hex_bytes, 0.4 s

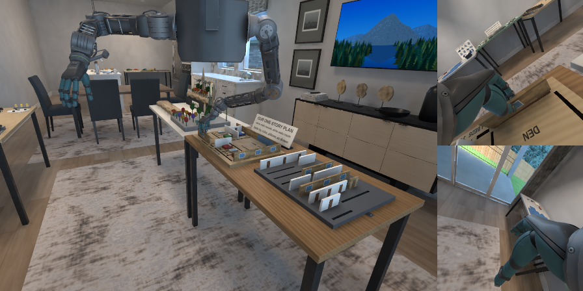R -500 160 829, 0 100 0, 1 0 -100, 96, tips 15 -12 123, 21 106 124, 4 106 125, -13 107 122. L -91 476 1422, -7 100 0, 90 6 43, 3, tips 15 -37 125, 24 -55 126, 7 -54 126, -10 -44 56. Base. Camera 1366, 1 37 93, 100 -2 0

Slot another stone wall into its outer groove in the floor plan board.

8008008008008008000008008008008008008008008008008008008008228078438087A3801FFF800800800800800800800800800800800800800800800
